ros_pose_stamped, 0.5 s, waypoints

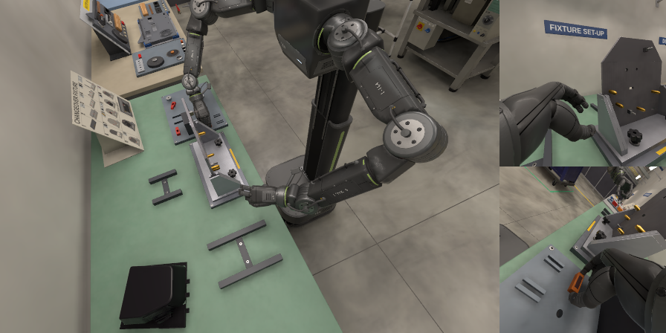R 469 -181 912, 0 0 -100, 0 100 0, 22, tips 13 15 104, 13 64 105, 5 37 62, -8 34 56, -18 33 50. L 446 313 1035, 30 -73 -62, -89 2 -46, 30, tips 12 -18 104, 20 -61 106, 5 -61 106, -8 -34 56, -18 -33 50. Base. Camera 522 691 1701, -14 -56 -82, -92 38 -11
right_pose: {position: {x: 0.4694, y: -0.1812, z: 0.9118}, orientation: {x: -0.002, y: -1.000, z: 0.000, w: 0.000}}
right_gripper: {position: 0.0221}
right_thumb: {thumb_x: 0.0131, thumb_y: 0.0154, thumb_z: 0.1043}
right_index: {index_x: 0.0128, index_y: 0.0636, index_z: 0.1054}
right_middle: {middle_x: 0.0052, middle_y: 0.0366, middle_z: 0.0624}
right_ring: {ring_x: -0.0083, ring_y: 0.0338, ring_z: 0.0561}
right_little: {little_x: -0.0179, little_y: 0.0329, little_z: 0.0502}
left_pose: {position: {x: 0.4461, y: 0.3133, z: 1.0352}, orientation: {x: 0.558, y: -0.705, z: 0.420, w: 0.121}}
left_gripper: {position: 0.0303}
left_thumb: {thumb_x: 0.0123, thumb_y: -0.0177, thumb_z: 0.1042}
left_index: {index_x: 0.0197, index_y: -0.0606, index_z: 0.1056}
left_middle: {middle_x: 0.0053, middle_y: -0.0605, middle_z: 0.1056}
left_ring: {ring_x: -0.0080, ring_y: -0.0337, ring_z: 0.0555}
left_little: {little_x: -0.0177, little_y: -0.0325, little_z: 0.0501}
base: {forward: 0.0000, left: 0.0000, turn_left: 0.000}

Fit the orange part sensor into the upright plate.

right_pose: {position: {x: 0.4691, y: -0.1818, z: 0.9104}, orientation: {x: -0.003, y: -1.000, z: -0.002, w: -0.002}}
right_gripper: {position: 0.0030}
right_thumb: {thumb_x: 0.0149, thumb_y: 0.0402, thumb_z: 0.0974}
right_index: {index_x: 0.0158, index_y: 0.0389, index_z: 0.0981}
right_middle: {middle_x: 0.0052, middle_y: 0.0366, middle_z: 0.0582}
right_ring: {ring_x: -0.0083, ring_y: 0.0338, ring_z: 0.0527}
right_little: {little_x: -0.0175, little_y: 0.0329, little_z: 0.0481}
left_pose: {position: {x: 0.4459, y: 0.3136, z: 1.0354}, orientation: {x: 0.557, y: -0.705, z: 0.420, w: 0.124}}
left_thumb: {thumb_x: 0.0124, thumb_y: -0.0174, thumb_z: 0.1036}
left_ring: {ring_x: -0.0080, ring_y: -0.0338, ring_z: 0.0549}
left_little: {little_x: -0.0175, little_y: -0.0325, little_z: 0.0502}
base: {forward: 0.0004, left: -0.0002, turn_left: 0.000}
